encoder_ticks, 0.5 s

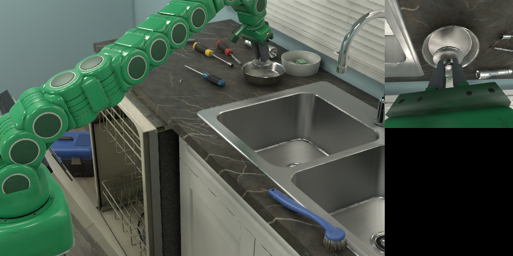R joints 2 24 -11 0 5 28 6, 940 234 266, 36 10 -93, -25 97 0, 19. Camera -85 -1237 974, 40 78 -48, 89 -46 0
2068,2322,1928,2047,2101,2372,2111,19

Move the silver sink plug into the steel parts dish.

2066,2330,1924,2053,2091,2355,2114,0
